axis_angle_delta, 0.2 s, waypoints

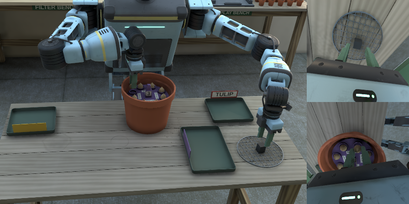R 333 -60 943, 0 -1 -100, -99 -15 0, 21. L 581 441 826, 0 0 -100, 99 14 0, 46. Base. Camera 1642 -188 1780, -81 13 -58, 13 99 5

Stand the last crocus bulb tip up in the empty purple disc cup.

right position: 0.0 0.2 -0.5; rotation: -0.97 0.23 0.01 0.8; gripper: 2.0
base: 0.0 0.0 0.0
